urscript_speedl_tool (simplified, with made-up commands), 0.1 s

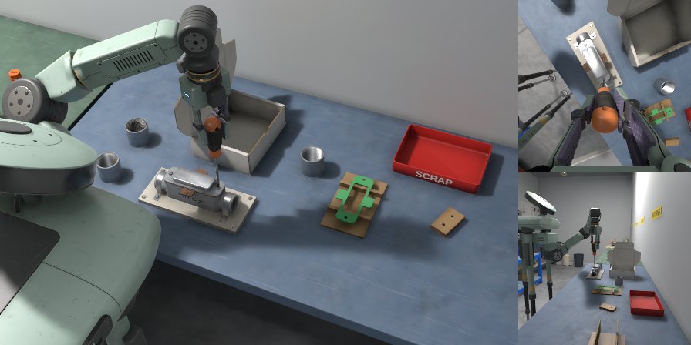R -143 1009 1078, 1 100 0, 80 0 60, 31. Base. Camera 1249, -3 72 69, 100 5 0

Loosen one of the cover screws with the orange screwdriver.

speedl(in_tool([0.000, -0.006, -0.005, 0.05, 0.03, 2.18]), a=5)
rq_move(255)
set_base([0.000, 0.000, 0.00])
